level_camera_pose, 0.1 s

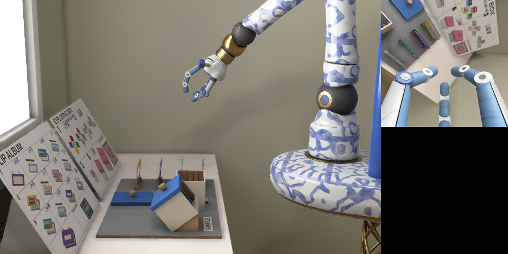R 9 221 1564, -61 76 21, -27 -45 85, 29, tips 0 -23 147, 20 11 146, -20 11 147. Base. Camera 528, 0 21 98, 100 -1 0
R502555641439576521473455585029t500500500i500500500m500500500 B500500500

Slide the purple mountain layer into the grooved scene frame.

R496565637445582513442451565029i500501500
